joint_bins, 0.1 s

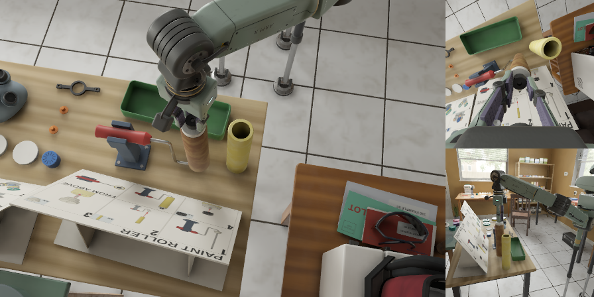R joints -27 115 81 66 70 107 -22, 798 -97 1067, 0 0 -100, 37 93 0, 26. Torso joints 618. Base. Camera 1103 5 1790, -33 -5 -94, -16 99 1

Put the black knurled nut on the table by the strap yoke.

128 130 132 128 125 126 91 30 128 128 128 128
